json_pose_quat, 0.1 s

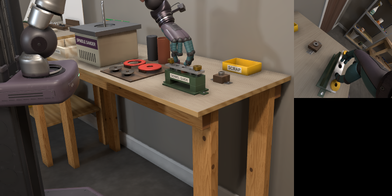R 529 81 100, 0 0 -100, 60 -80 0, 46, tips 17 15 125, 24 76 125, 6 76 125, -10 40 66, -21 39 59. Base. Camera 412 -1158 421, -1 94 -34, 100 -1 -6
{"arm": {"position": [0.529, 0.081, 0.100], "rotation": [0.000, -0.949, -0.316, -0.001], "gripper": 0.046, "thumb": [0.017, 0.015, 0.125], "index": [0.024, 0.076, 0.125], "middle": [0.006, 0.076, 0.125], "ring": [-0.010, 0.040, 0.066], "little": [-0.021, 0.039, 0.059]}, "base": [0.000, 0.000, 0.000]}

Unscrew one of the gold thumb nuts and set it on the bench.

{"arm": {"position": [0.526, 0.110, 0.096], "rotation": [-0.001, -0.947, -0.320, 0.000], "gripper": 0.068, "thumb": [0.012, -0.006, 0.123], "index": [0.024, 0.077, 0.125], "middle": [0.006, 0.077, 0.125], "little": [-0.021, 0.040, 0.059]}}
